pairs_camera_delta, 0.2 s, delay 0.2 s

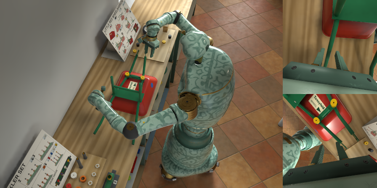R 49 -265 1844, -9 68 73, -72 -55 43, 39. L -220 87 1750, 15 31 94, 90 35 -26, 34. Base. Camera 2391, 0 -59 -80

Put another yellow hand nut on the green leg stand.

R: position x=+39 y=-86 z=+64 rotation rx=-6.1 ry=-4.9 rz=+1.3 | L: position x=+0 y=+0 z=+0 rotation rx=+0.1 ry=-0.2 rz=-0.1 | base forward=+0 left=+0 turn_left=+0.0
